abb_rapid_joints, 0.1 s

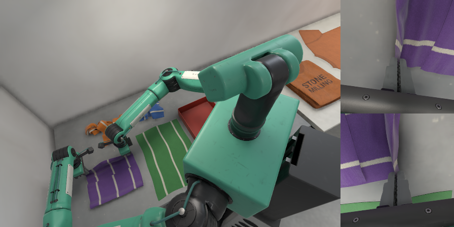R joints 73 3 -95 82 -107 82 23, 538 108 44, 1 0 -100, 85 -53 0, 2. L joints 69 43 -84 80 76 -79 -85, 664 300 42, 1 0 -100, -84 54 -1, 2. Torso joints 691. Base. Camera 51 301 957, 37 -46 -80, -85 -53 -9
T_ROB_R: MoveAbsJ [72.5,3.1,-94.5,81.6,-107.3,81.9,22.7], vmax, fine, tool0;
T_ROB_R: g_MoveTo 2.4;
T_ROB_L: MoveAbsJ [69.5,42.6,-84.1,79.9,76.3,-78.8,-85.1], vmax, fine, tool0;
T_ROB_L: g_MoveTo 2.4;
Set_torso [691.5];
Set_base [0.0,0.0,0.0];

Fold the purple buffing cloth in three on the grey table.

T_ROB_R: MoveAbsJ [73.0,2.2,-93.8,84.1,-107.1,83.7,25.7], vmax, fine, tool0;
T_ROB_R: g_MoveTo 0.9;
T_ROB_L: MoveAbsJ [69.8,45.8,-83.6,84.2,76.7,-79.9,-84.1], vmax, fine, tool0;
T_ROB_L: g_MoveTo 1.5;
Set_base [0.1,-0.1,0.0];
